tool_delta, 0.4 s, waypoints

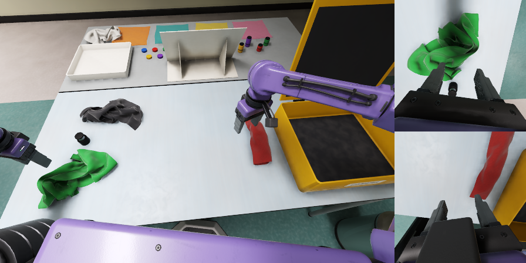R 171 503 349, 0 100 0, 90 0 44, 60. L -540 547 233, 0 100 0, -99 0 15, 62. Base. Head 6 57. Camera 705, 0 84 54, 100 0 0

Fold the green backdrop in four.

R500500500 L588507515500500530500 B500500500 E499499
